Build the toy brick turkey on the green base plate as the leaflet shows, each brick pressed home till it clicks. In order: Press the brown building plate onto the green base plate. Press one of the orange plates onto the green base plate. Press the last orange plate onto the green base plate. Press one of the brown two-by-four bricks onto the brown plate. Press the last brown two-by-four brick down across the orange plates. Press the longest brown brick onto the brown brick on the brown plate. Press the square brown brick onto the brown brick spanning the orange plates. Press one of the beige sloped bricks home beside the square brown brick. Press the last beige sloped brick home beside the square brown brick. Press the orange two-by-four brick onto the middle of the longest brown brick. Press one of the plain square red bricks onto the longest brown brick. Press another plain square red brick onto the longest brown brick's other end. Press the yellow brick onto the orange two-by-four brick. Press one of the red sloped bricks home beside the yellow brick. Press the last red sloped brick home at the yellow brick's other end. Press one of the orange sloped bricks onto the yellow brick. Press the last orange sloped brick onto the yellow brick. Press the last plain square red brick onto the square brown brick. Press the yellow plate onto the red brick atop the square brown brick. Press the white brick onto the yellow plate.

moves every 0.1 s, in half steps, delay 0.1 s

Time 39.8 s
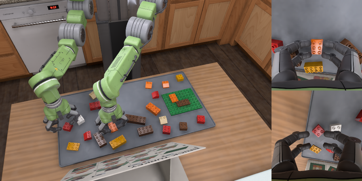C550 R427689364500600500585500553034t519475631i518525630m482525631r482476631e435632441 L477700366500600500590500543027t518522630i518478630m482479631r482521631e507624436

Lm500505500r500495500
Li500505500m500504500r500496500
Lt500498498i500504498m500505497r500496498
hold
Lm500505497r500496497
L502498504i500505497m500506497r500495497
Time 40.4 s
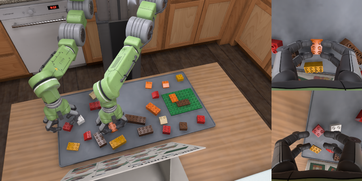C550 R427689364500600500585500553034t519475631i518525630m482525631r482476631e435632441 L477701366500600500590500543020t518517630i518482630m482482631r482518630e507624436

L502490504t500497498i500506497r500494497
R504498501 L504480505t500496498m500507497r500493497
R521500496 L505464506i500507497m500508496r500492496
R541502489 L517452511t500495497i500508496r500491495
R569506479 L551458526500502500500i500509495m500510495r500490495
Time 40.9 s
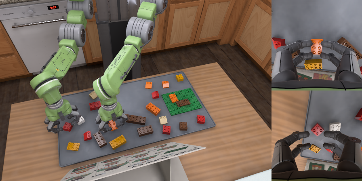C550 R430690363500600500585500553034t519475631i518525630m482525631r482476631e435632440 L477696366500600500590500543019t518518630i518482630m482482630r482518630e508625437

R586508473 L586472546500506500500t500494497i500510495r500489495
R597508469 L612488561501506498500m500511494r500489494
R599508470e523500477 L624494565501506498500t500493496i500511494m500512494r500488494e565542567
R595510472e522504481 L629500566503506500500e565532567
R585508472e522506481 L629500566503508500500t500492496i500513494m500514493r500486493e560526566
